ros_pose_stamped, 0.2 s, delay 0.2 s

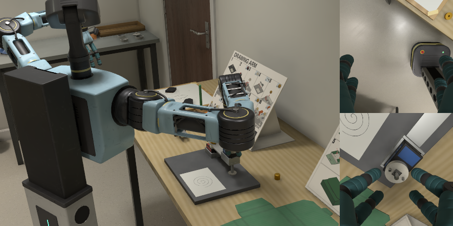R 357 -351 116, 0 -9 -100, 99 16 -2, 39, tips 19 -28 131, 19 28 131, -19 27 131, -19 -27 131. L 406 427 290, 0 0 -100, 0 -100 0, 112, tips 19 66 131, 19 -66 131, -19 -66 131, -19 66 131. Base. Camera -742 -1055 830, 68 61 -40, 64 -76 -8
right_pose: {position: {x: 0.3572, y: -0.3511, z: 0.1158}, orientation: {x: 0.649, y: 0.760, z: -0.034, w: 0.028}}
right_gripper: {position: 0.0395}
right_thumb: {thumb_x: 0.0188, thumb_y: -0.0279, thumb_z: 0.1310}
right_index: {index_x: 0.0186, index_y: 0.0278, index_z: 0.1308}
right_middle: {middle_x: -0.0186, middle_y: 0.0270, middle_z: 0.1311}
right_ring: {ring_x: -0.0186, ring_y: -0.0273, ring_z: 0.1309}
left_pose: {position: {x: 0.4059, y: 0.4268, z: 0.2897}, orientation: {x: 1.000, y: 0.001, z: -0.001, w: 0.001}}
left_gripper: {position: 0.1117}
left_thumb: {thumb_x: 0.0186, thumb_y: 0.0661, thumb_z: 0.1310}
left_index: {index_x: 0.0186, index_y: -0.0661, index_z: 0.1310}
left_middle: {middle_x: -0.0186, middle_y: -0.0661, middle_z: 0.1310}
left_ring: {ring_x: -0.0186, ring_y: 0.0662, ring_z: 0.1310}
base: {forward: 0.0000, left: 0.0000, turn_left: 0.000}

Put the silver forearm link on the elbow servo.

right_pose: {position: {x: 0.3572, y: -0.3514, z: 0.1569}, orientation: {x: 0.649, y: 0.760, z: -0.034, w: 0.028}}
right_gripper: {position: 0.0398}
right_thumb: {thumb_x: 0.0188, thumb_y: -0.0286, thumb_z: 0.1310}
right_index: {index_x: 0.0186, index_y: 0.0280, index_z: 0.1308}
right_middle: {middle_x: -0.0186, middle_y: 0.0273, middle_z: 0.1312}
left_pose: {position: {x: 0.4059, y: 0.4268, z: 0.2897}, orientation: {x: 1.000, y: 0.001, z: 0.000, w: 0.001}}
